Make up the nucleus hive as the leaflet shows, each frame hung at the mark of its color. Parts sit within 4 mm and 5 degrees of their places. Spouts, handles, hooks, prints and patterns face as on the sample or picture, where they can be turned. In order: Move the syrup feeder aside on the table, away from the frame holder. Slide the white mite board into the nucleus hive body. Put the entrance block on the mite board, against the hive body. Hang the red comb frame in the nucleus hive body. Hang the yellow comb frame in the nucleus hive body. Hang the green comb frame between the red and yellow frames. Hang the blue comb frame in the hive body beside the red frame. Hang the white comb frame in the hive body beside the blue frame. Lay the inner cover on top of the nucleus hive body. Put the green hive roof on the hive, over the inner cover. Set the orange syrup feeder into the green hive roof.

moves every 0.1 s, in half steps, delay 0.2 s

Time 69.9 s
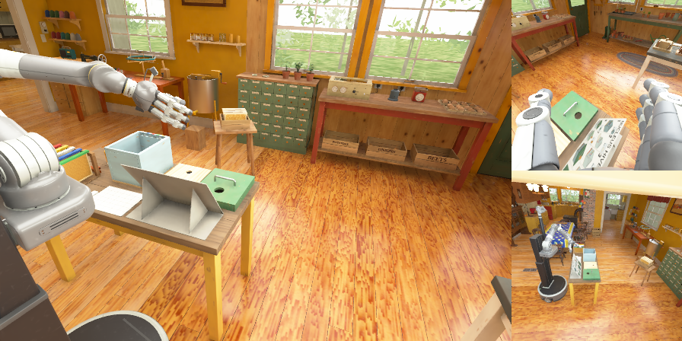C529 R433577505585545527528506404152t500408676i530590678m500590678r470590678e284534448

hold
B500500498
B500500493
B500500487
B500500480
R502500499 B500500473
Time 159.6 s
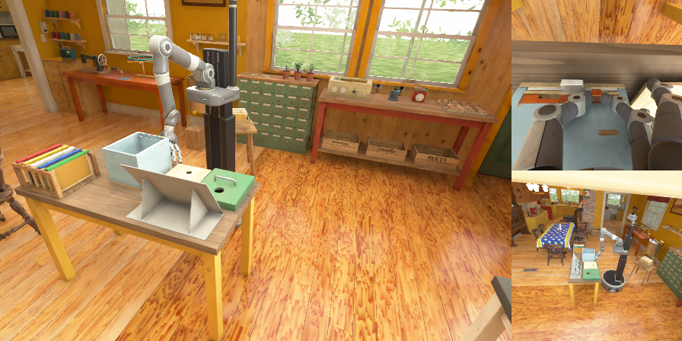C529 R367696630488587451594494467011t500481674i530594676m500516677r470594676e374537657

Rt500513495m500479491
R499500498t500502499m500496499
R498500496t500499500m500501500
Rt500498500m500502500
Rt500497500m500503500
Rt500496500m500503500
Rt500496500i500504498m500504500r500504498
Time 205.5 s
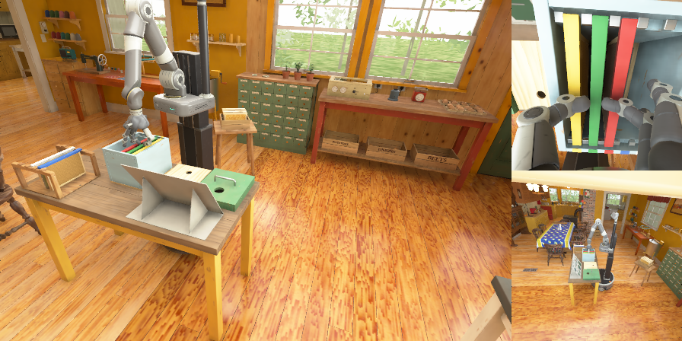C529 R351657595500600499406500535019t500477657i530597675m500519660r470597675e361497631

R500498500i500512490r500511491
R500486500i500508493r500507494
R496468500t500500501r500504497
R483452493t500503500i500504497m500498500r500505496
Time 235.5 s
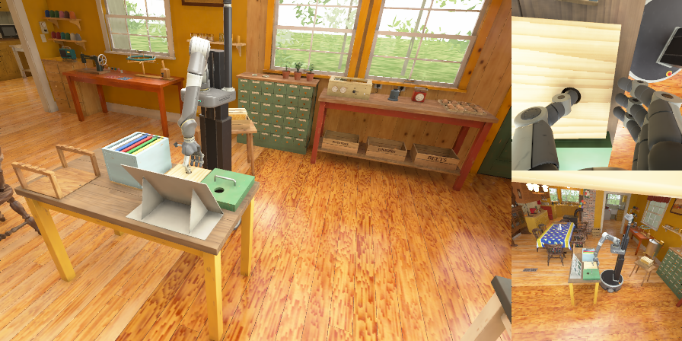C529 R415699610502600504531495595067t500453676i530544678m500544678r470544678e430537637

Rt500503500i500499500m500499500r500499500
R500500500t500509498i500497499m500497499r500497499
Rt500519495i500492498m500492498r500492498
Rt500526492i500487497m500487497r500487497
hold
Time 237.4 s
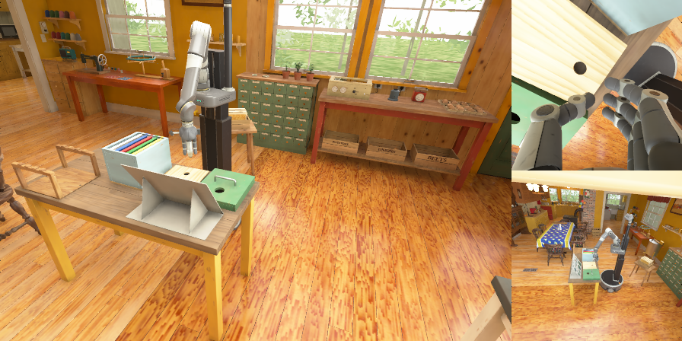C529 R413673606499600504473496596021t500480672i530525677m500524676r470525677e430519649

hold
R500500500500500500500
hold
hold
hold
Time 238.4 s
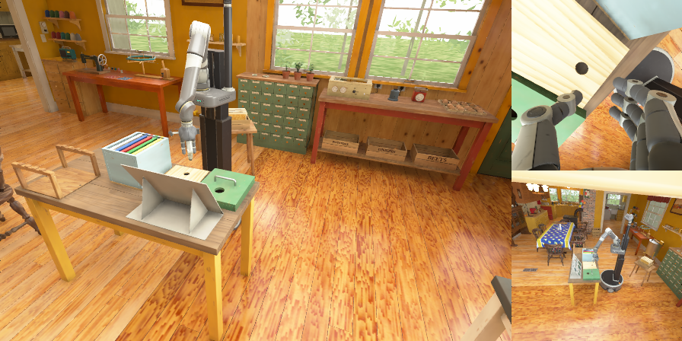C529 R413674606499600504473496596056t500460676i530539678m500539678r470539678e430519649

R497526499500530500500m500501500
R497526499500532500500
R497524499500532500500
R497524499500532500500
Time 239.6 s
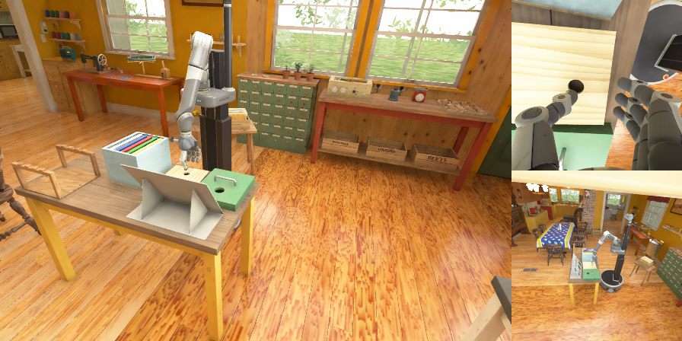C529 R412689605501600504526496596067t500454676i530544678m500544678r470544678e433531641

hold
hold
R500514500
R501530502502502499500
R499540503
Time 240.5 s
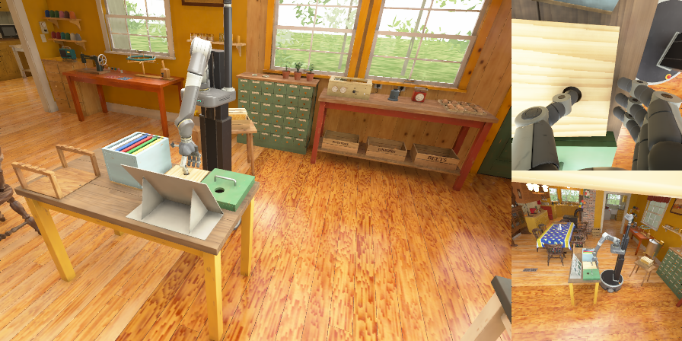C529 R412698606502600505528495596067t500454676i530544678m500544678r470544678e432538637

R500508500t500512500i500488500m500488500r500488500
Rt500504499i500498499m500498499r500498499
Rt500511497i500496499m500496499r500496499
Rt500521494i500491498m500491498r500491498
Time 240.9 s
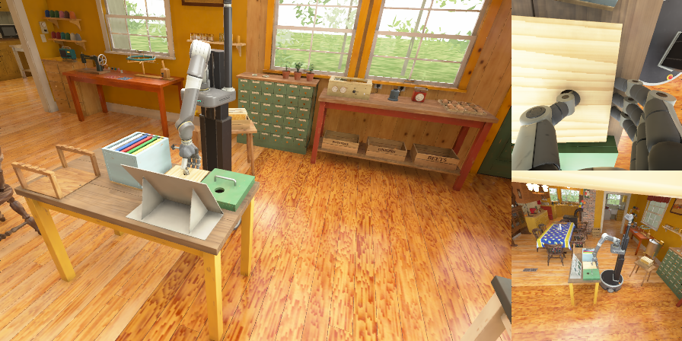C529 R412700606502600505528495596053t500460676i530536678m500536678r470536678e431540635

Rt500526492i500487497m500487497r500487497
Ri500487497m500487497r500487497
Rt500526492i500485497m500485497r500485497
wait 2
R501484497
R501466493500496500500
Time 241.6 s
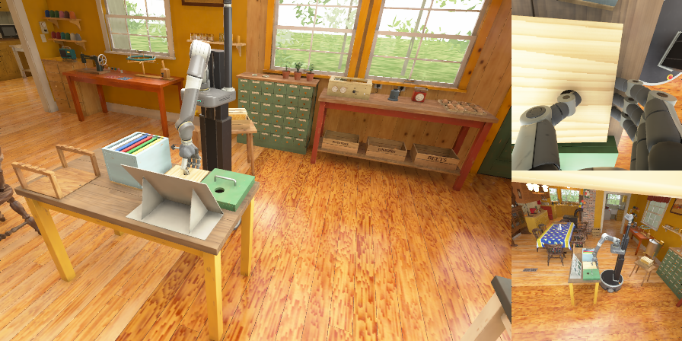C529 R412700606502600505528495596050t500463675i530536678m500536678r470536678e431540635

R504444485498486501500e510460524
R505424475498474501500e509450531
R504412464498460501500e506446535
R500408460498450501500
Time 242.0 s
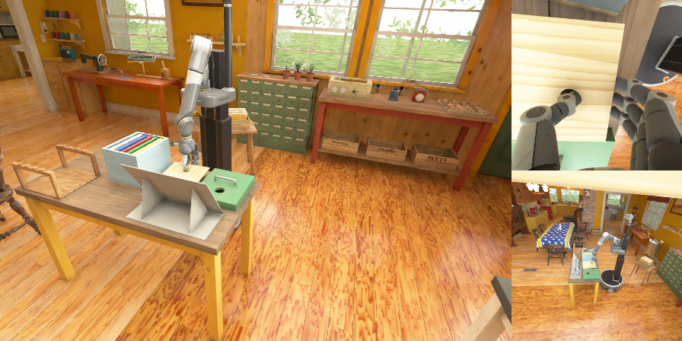C529 R412691603501600505521495598050t500462675i530536678m500536678r470536678e432535638

R495412462500444500500
R486418467500444500500
R478426473498446501500
R473430478497446499500
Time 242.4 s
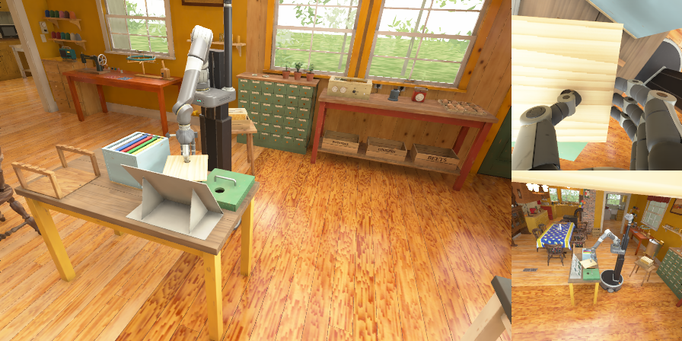C529 R412672595499600505482494598050t500462675i530536678m500536678r470535678e432524645

R469434482499444498500
R462440486499444498500
R458446487499446498500
R453450490498446501500
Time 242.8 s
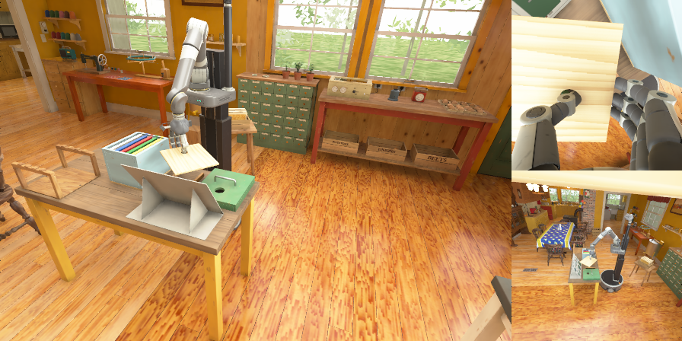C529 R405657591497600505442495582050t500462675i530536678m500536678r470535678e426516651

R449454492497446499500
R444458495499446498500
R439462495499446498500
R436466494499444498500
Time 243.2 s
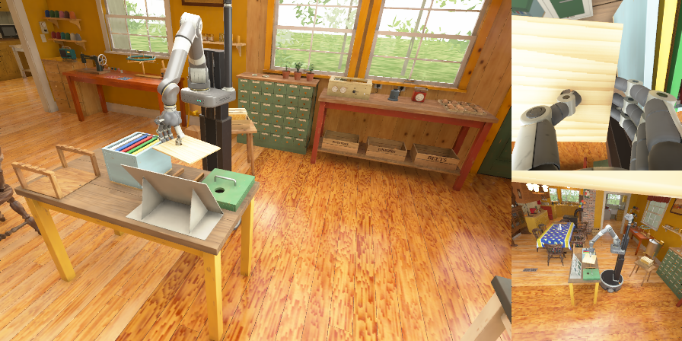C529 R394646589496600503414495551050t500462675i530536678m500536678r470535678e417510656

R435470495499446498500
R432474494499446498500
R427480492499446498500
R424484491501446497500
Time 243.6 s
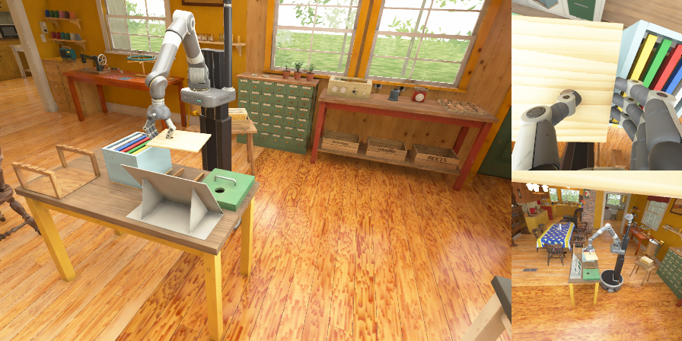C529 R380639587495600501401495511050t500462675i530536678m500536678r470535678e407507659

R425490488501446497500
R426494486499444498500
R424500482499444498500
R423504480499446498500
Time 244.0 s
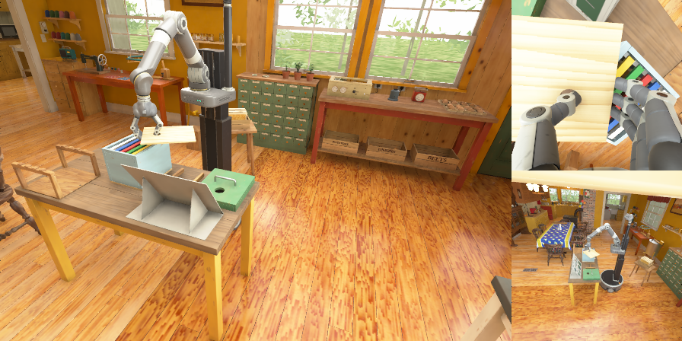C529 R363637585496600499405496468050t500462675i530536678m500536678r470535678e396508660

R423510476499446498500
R428514473499444498500
R434518470500446500500
R443522470500450500500
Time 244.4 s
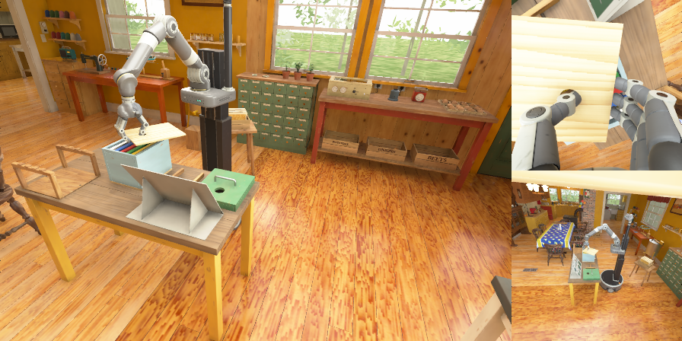C529 R346638580497600497427496432050t500462675i530536678m500536678r470535678e383513658

R462520477500458500500
R474514484500468500500
R487508491500480500500
R496504496500488500500
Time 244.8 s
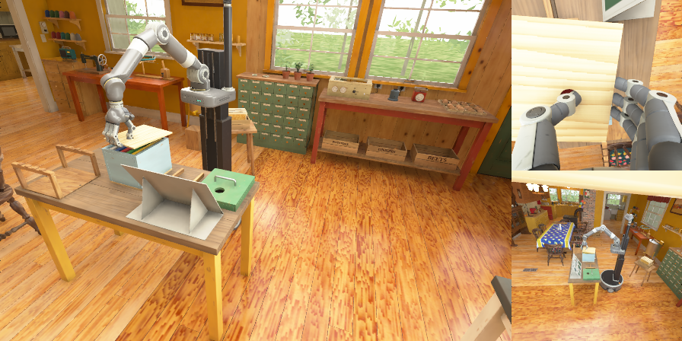C529 R335643574498600496456495411050t500462675i530536678m500536678r470535678e373522654

R499502498502492499500
hold
R500500500502498499500
hold
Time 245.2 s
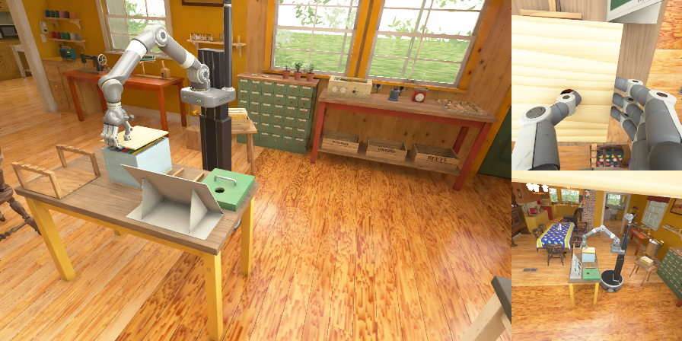C529 R334644573499600496464496407050t500462675i530536678m500536678r470535678e370524654

hold
hold
R499508503
R498518501501500502500
R500522500
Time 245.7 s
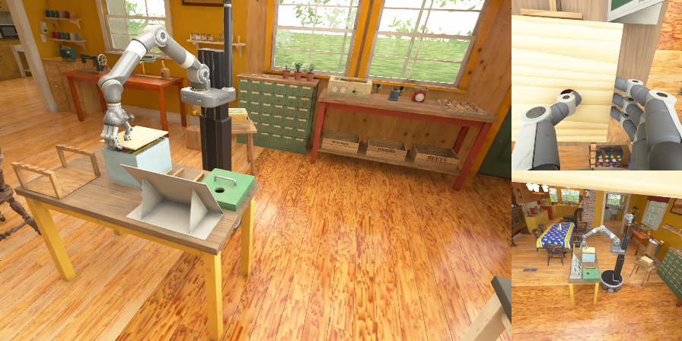C529 R334645573499600496465496407050t500462675i530536678m500536678r470535678e370525654

R500518500
R501516502
R499512503
R501508502
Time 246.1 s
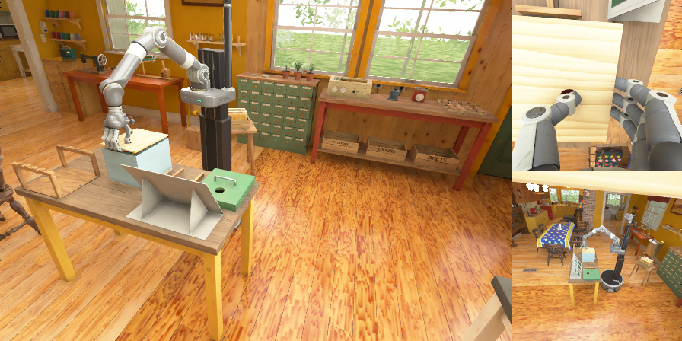C529 R333649573498600495465495406050t500462675i530536678m500536678r470535678e370526652

hold
R500500500
hold
hold
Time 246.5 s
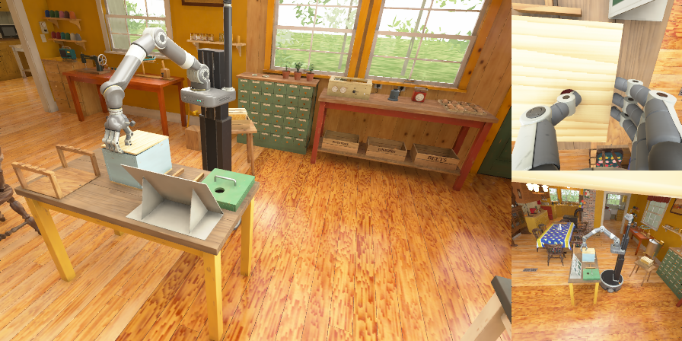C529 R333651573498600495465495407050t500462675i530536678m500536678r470535678e369527652

hold
R501498502500500500500t500520495i500489498m500489498r500489498
Rt500507499i500496500m500496500r500496500
Rt500499500i500501500m500501500r500501500
Rt500498500i500502500m500502500r500502500
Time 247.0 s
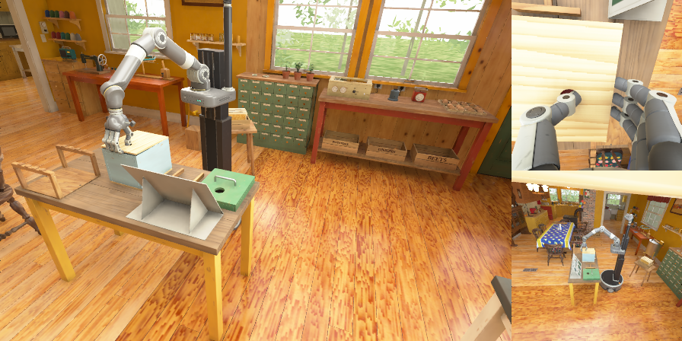C529 R333651573498600495465494407050t500462676i530536678m500536678r470536678e369527652

R500500500t500497500i500503500m500503500r500503500
Rt500497500i500504500m500504500r500504500
Rt500493500i500506500m500506500r500506500
Rt500495500
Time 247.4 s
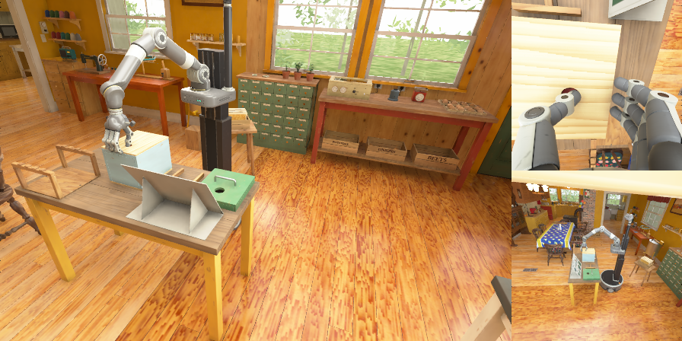C529 R333651573498600495465495407056t500459676i530538678m500538678r470538678e369527652

Rr500504500
Rm500502500
Ri500501500
hold
R500496500
R500484500
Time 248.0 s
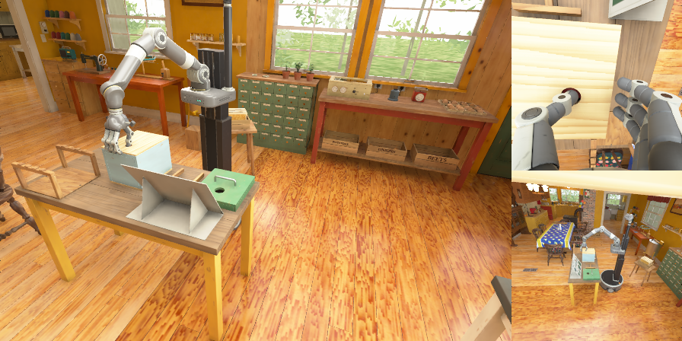C529 R333651573498600496465495407066t500454676i530544678m500544678r470544678e369528652

R502468499t500504500i500496500m500496500r500496500
R510452497498500501500t500512500i500488500m500488500r500488500
R526448494495500503500t500512500i500488500m500488500r500488500
R562462480493500504500t500512500i500488500m500488500r500488500
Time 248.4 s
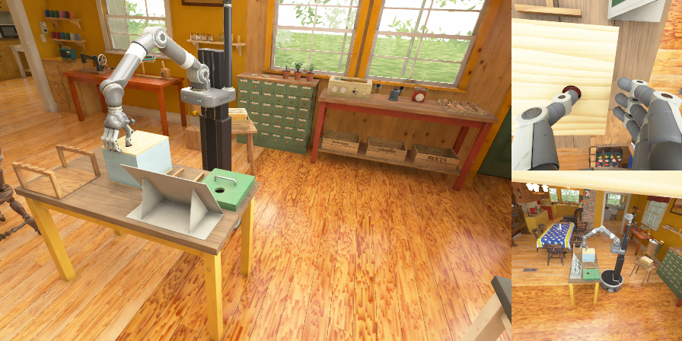C529 R333648573498600495465495407066t500454676i530543678m500544678r470544678e370526653

R597484470491498504500t500503500i500499500m500499500r500498500
R615496462489498505500t500511497i500494499m500495499r500494499
R622498462488500504500t500505500i500495500m500495500r500495500
R623500463488500504500t500505500i500495500m500495500
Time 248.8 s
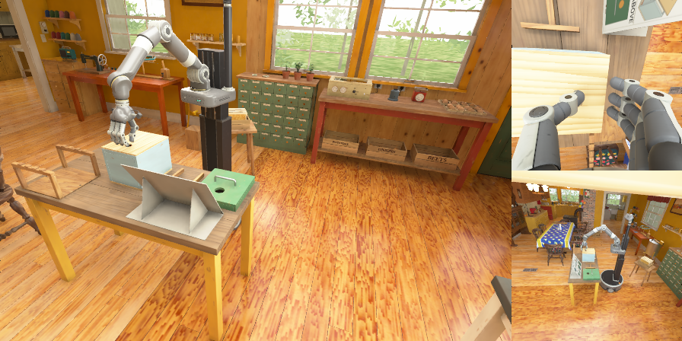C529 R346640569495599490466489407041t500467676i530531678m500531678r470531678e378518655

R623504465488500504500t500500501i500499500m500500501r500499500
R626506466487498504500t500510498i500495499m500495499r500495499
R626508470487498504500t500501500i500499500m500499500r500499500
R627512477485500505500t500506498i500497499m500496499r500496499
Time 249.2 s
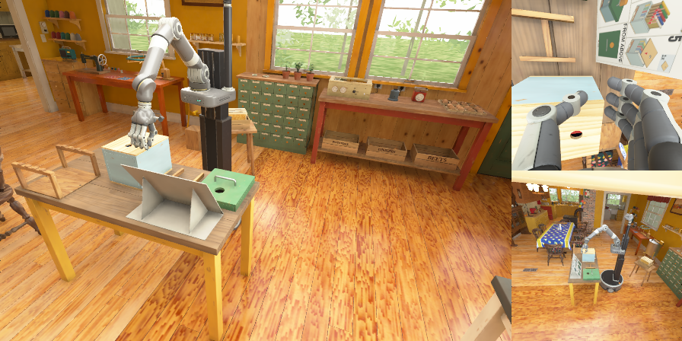C529 R373640560492598481466480408032t500472676i530527678m500527678r470526678e392515653

R626518484485500505500t500496501i500501500m500501500r500501500
R626524493484498504500
R619530501482498504500i500501501r500502501e587506504
R614536513483500506500i500501501e586510506
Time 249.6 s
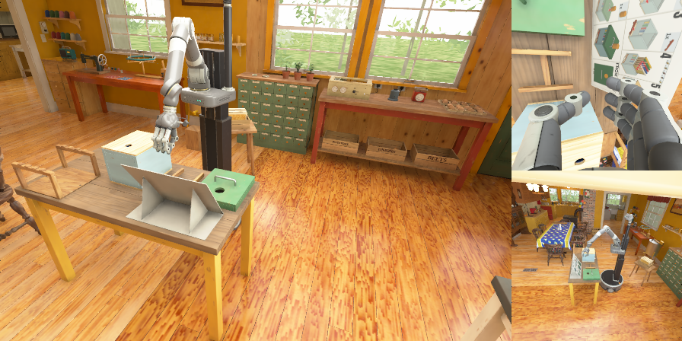C529 R401643554488595471468469411025t500476675i530524677m500525678r470524677e410514651

R609540521485500505500e591514508
R602544530485500505500e598518513
R593546534487500504500e606524519
R586548538487500504500e615532525
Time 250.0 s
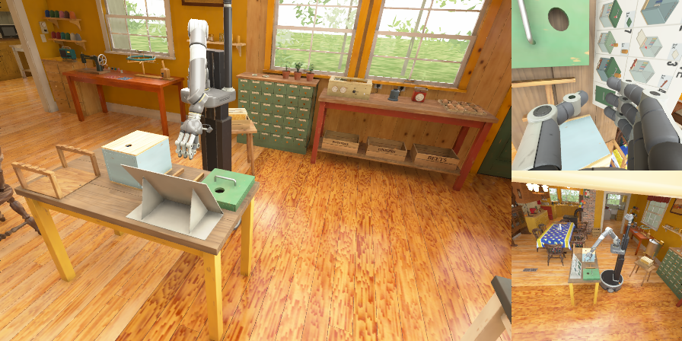C529 R427651556485590459470457415030t500473676i530526678m500526678r470526678e430517651

R580548538487500504500e621538536
R579550541488500504500e625548545
R576550545488502504500e626558555
R574552546488502504500e622566564
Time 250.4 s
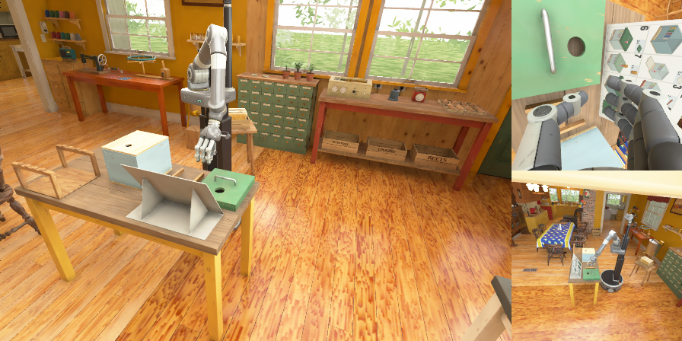C529 R446661563482585451472447419030t500472676i530526678m500526678r470526678e454523657

R568550542490500503500e612572572
R557544534490500503500e596572571
R542534526492500502500e572562558
R526524516494500501500e547546541
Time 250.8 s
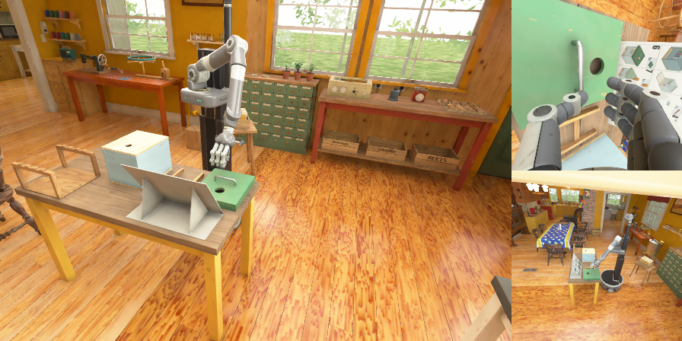C529 R463672572480581444474441424030t500472676i530526678m500526678r470526678e480537669

R515516508496500500500e530534528
R508510503496500500500e519522520
R505506502e513516512
Re507510505
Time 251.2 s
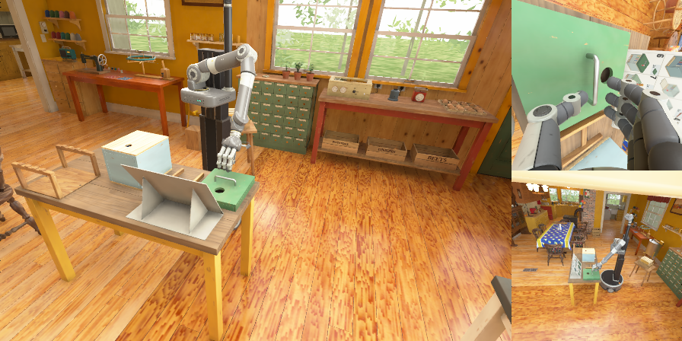C529 R470678576479578441474437427030t500472676i530526678m500526678r470526678e491547679

hold
hold
R497512490
R495526480
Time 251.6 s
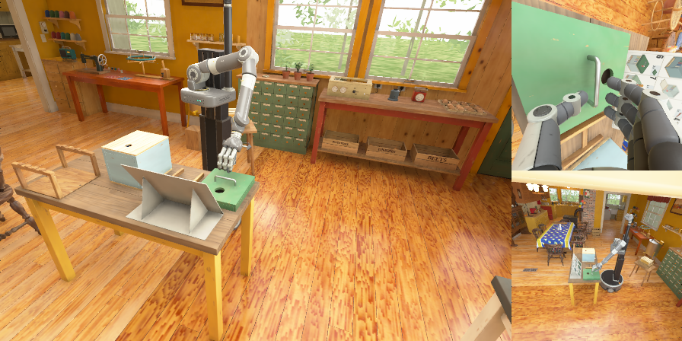C529 R470679576479577440475436428030t500472676i530526678m500526678r470526678e493550680

R491534473
R491532473t500504500i500495500m500497500r500495500
R492524479t500505500m500496500
R496516487i500494500r500494500
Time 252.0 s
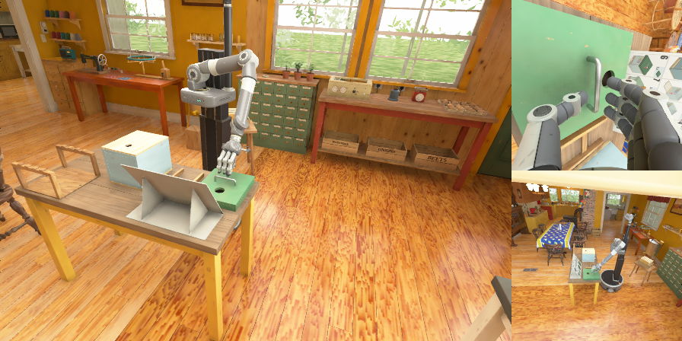C529 R469684572478577440475436427030t500472676i530526678m500526678r470526678e493555677

R498510492t500505500i500494500m500496500r500494500
R500506496t500505500i500495500m500496500r500494500
Ri500494500m500496501r500494500
Rt500505500i500494499m500496500r500494499
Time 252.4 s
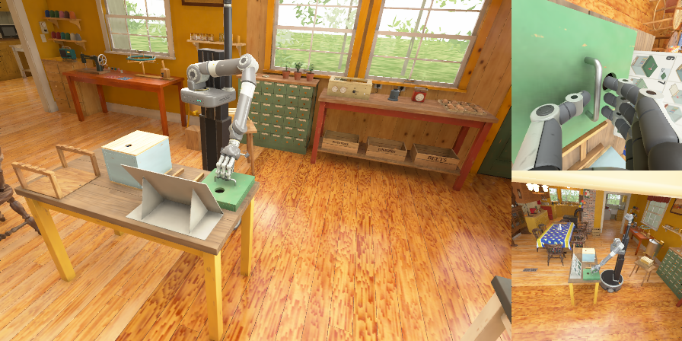C529 R468688569479577440475436427021t500477676i530520678m500522678r470520678e493560674

Rt500505500i500494500m500495500r500494500
Ri500499500m500495500r500499500
Rt500499500m500495500
Rm500495500r500500499
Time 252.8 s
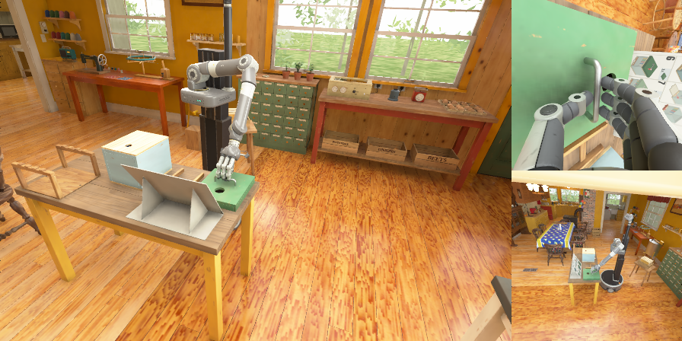C529 R468688569479577440475436428012t500482676i530515678m500517678r470515679e493560674

Rt500506498i500495498m500498499r500494498
Rt500516494i500490497m500494497r500490497
Rt500524489i500485494m500488494r500485494
Rt500525488i500485494m500486494r500484494
R497498499i500485494
R488488499
R476474496
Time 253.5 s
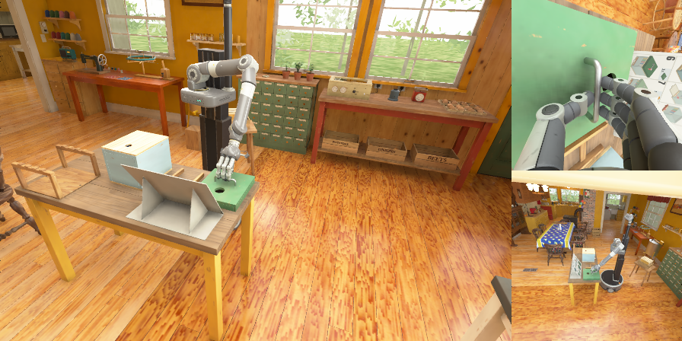C529 R468689569479577440475436428006t500484675i530514678m500514678r470514678e493560674

R458456492m500488495
R442438491
R424424487
R414416485e493474504
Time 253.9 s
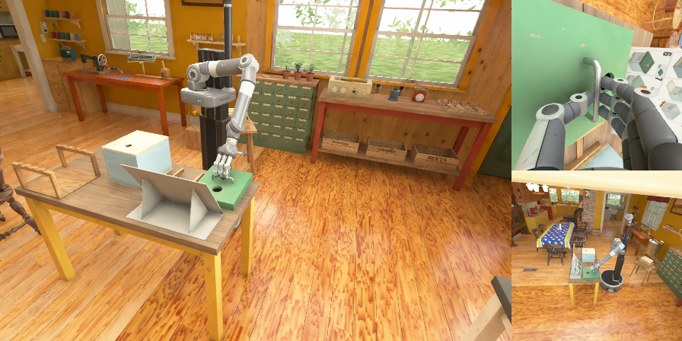C529 R463684568479577440475436427006t500484676i530513678m500513678r470513679e494559676

R407414484e487470496
R405412485498502501500
R405410485
R406412487e465448479
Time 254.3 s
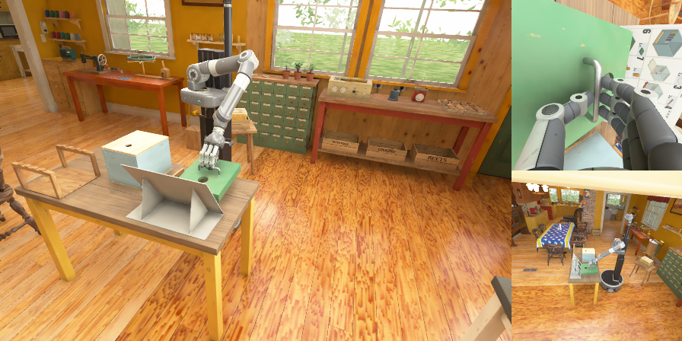C529 R445667565479577440475436427006t500484676i530513679m500513678r470513679e493553677

R408410490e464450482
R410410494e458444483
R405410498e454442485
R403414504
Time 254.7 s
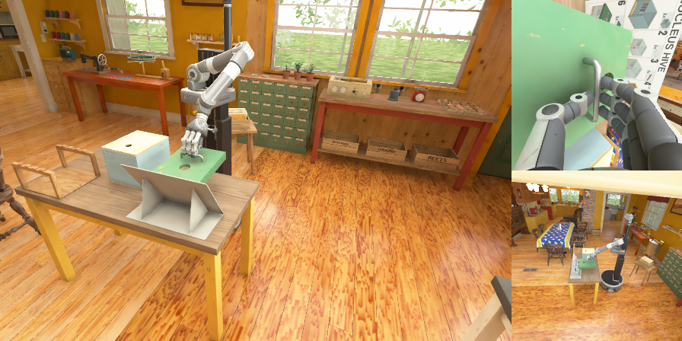C529 R424648562479577440474436428006t500484676i530513679m500513678r470513679e485542673

R403418513
R401422521e453452492
R395432532500502500500e456460493
R394446544
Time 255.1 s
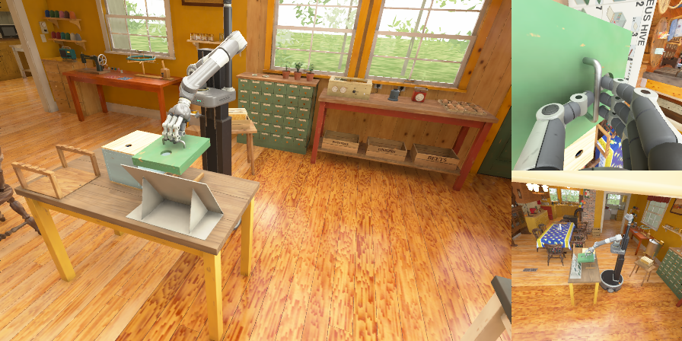C529 R403630563479577440474436428006t500484676i530513679m500513678r470513679e474528670

R394460555
R394474564498502501500e455474487
R394490571i500485493r500484492e457486477
R400502572e450488471
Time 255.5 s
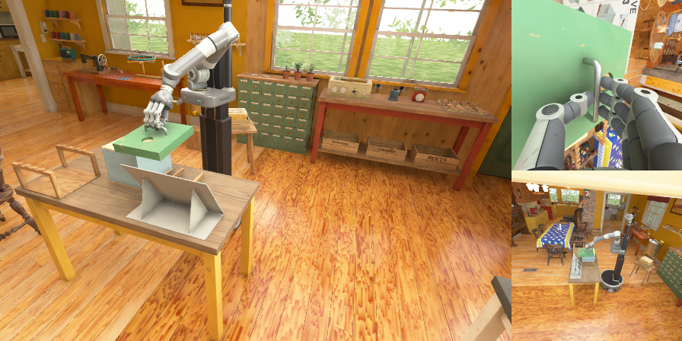C529 R379618572478577440474436428006t500484676i530513679m500513678r470513679e463518668

R406512572e444492468
R415516567501502502500e446496469
R433516554e454500471
R452514538e461504475
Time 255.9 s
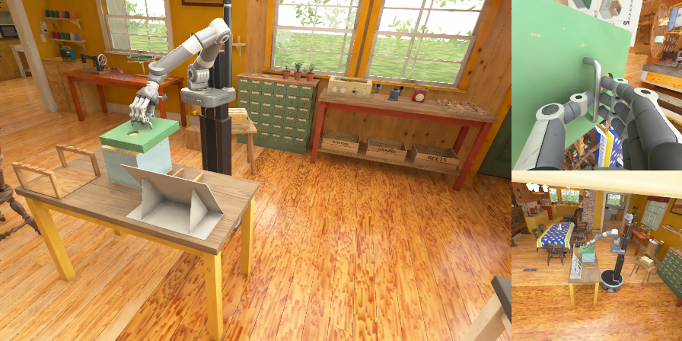C529 R357618588478576439474436428006t500484676i530513679m500513678r470513678e452516662

R469512527e470506481
R479508517
R489504510
R496502506
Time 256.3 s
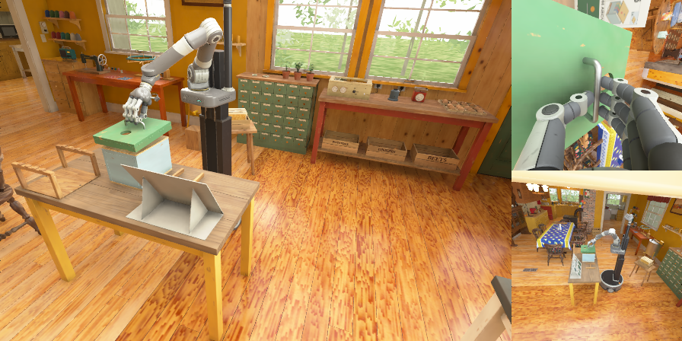C529 R345622597477577440473436428006t500484676i530513679m500513678r470513678e443516657

R498500505m500489496
hold
hold
hold
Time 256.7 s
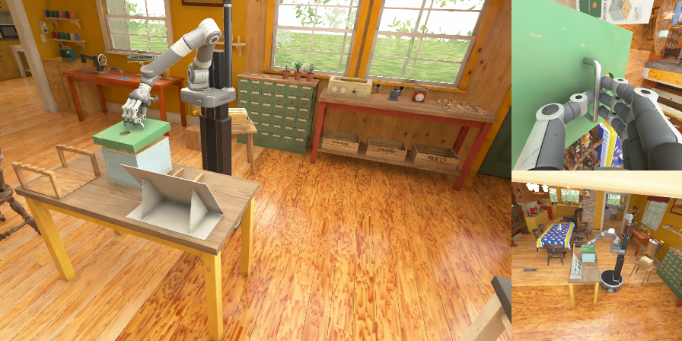C529 R344624599477577440473436428006t500484676i530513679m500513678r470513678e441517655

R500504504
R499514507
R498518510499500498500
R498518510
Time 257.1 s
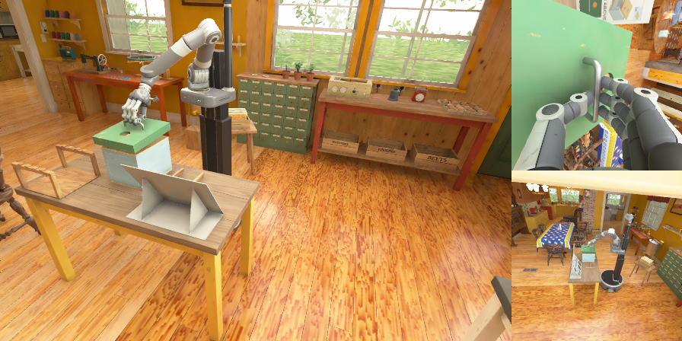C529 R344624599477577440473436428006t500484676i530513679m500513678r470513678e441517655

R499520507e496516484
R503524505
R502526504
R499526503
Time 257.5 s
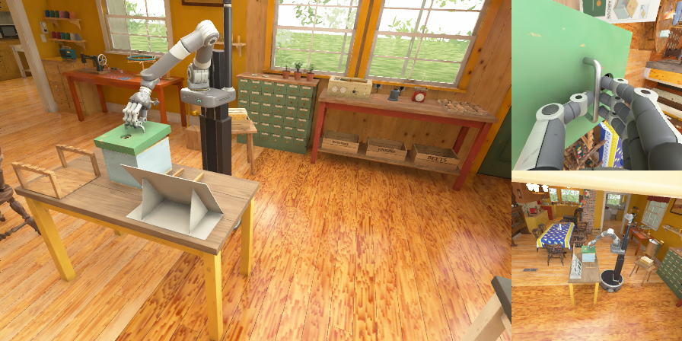C529 R343630601478577440473436428006t500484676i530513679m500513678r470513678e439520652

R500524504
R503522505
R504516507
R502512508e502512490
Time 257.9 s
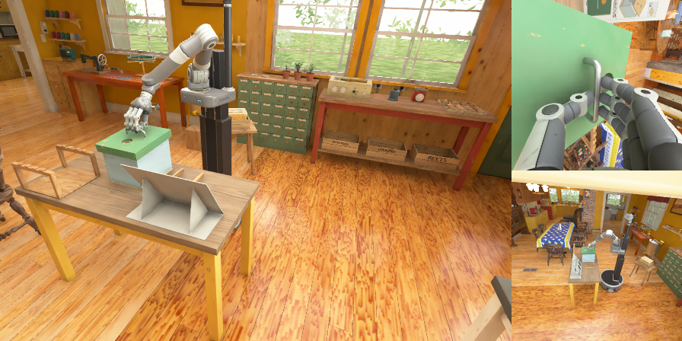C529 R343636601477577440473436428006t500484676i530513679m500513678r470513678e438523648

R501506506
R502504504
R502500504
hold
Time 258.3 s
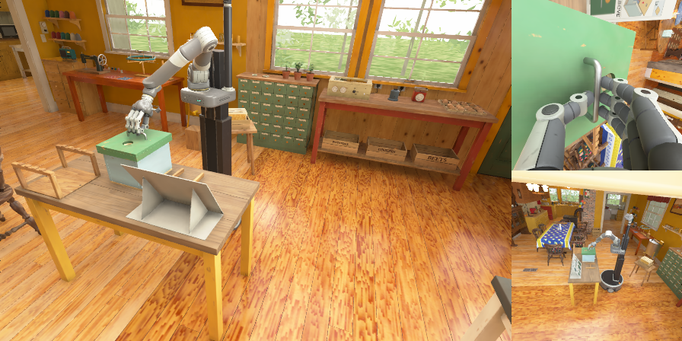C529 R344640602477577440473436428006t500484676i530513678m500513678r470513678e437526646

hold
hold
R500500500t500513495i500492497m500495498r500492497
Rt500501500i500499500m500499500r500499500
Rt500498500i500501500m500501500r500501500
